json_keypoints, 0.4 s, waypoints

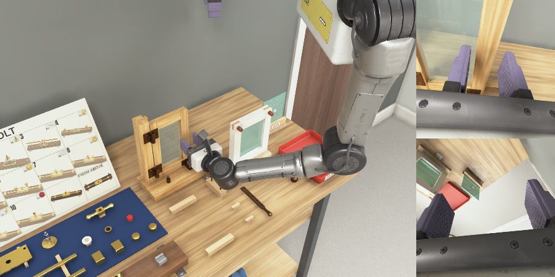R 298 -343 438, 0 0 -100, 0 -100 0, 94. L 404 -36 139, 50 -86 -1, -86 -50 -1, 38. Camera 461 921 977, -9 -75 -65, -99 12 0
{"right": {"points": [297.6, -342.5, 558.0, 297.6, -285.6, 437.9, 297.6, -399.6, 438.0]}, "left": {"points": [343.6, 67.7, 140.5, 379.2, -50.5, 139.1, 429.0, -21.4, 139.4]}}

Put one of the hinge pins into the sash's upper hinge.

{"right": {"points": [297.5, -342.1, 557.8, 297.5, -285.1, 437.8, 297.5, -399.1, 437.8]}, "left": {"points": [252.1, 177.7, 117.6, 287.6, 70.1, 71.4, 328.6, 94.2, 71.3]}}
